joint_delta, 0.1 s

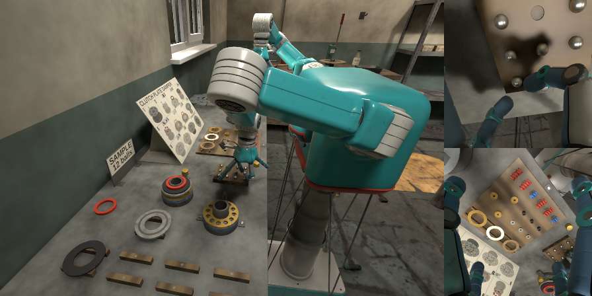R joints 91 87 -45 130 128 -106 -18, 280 -292 1152, 0 0 -100, 0 100 0, 126, tips 0 -72 123, 71 0 123, 0 71 123, -71 0 123. L joints 109 36 -109 124 -87 54 44, 312 89 888, -1 1 -100, 50 -86 -1, 20, tips 0 17 111, 96 0 109, 0 -16 111, -96 0 109. Torso joints 430. Camera 318 713 1366, 11 -85 -51, -99 -13 1

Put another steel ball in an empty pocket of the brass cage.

Ri500500500m500500500r500500500 L494498495498490497503499t500500501i500500500m500500500r500500500
